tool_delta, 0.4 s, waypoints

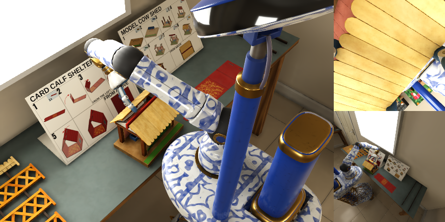R -106 1035 965, 62 65 -44, 54 -76 -37, 125, tips 0 -77 147, 56 37 149, -56 37 149. Base. Camera 1207, 0 75 66, 100 0 0

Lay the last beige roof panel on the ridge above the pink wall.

R499497505500500500485t500511503i497494501m503494501 B500500500
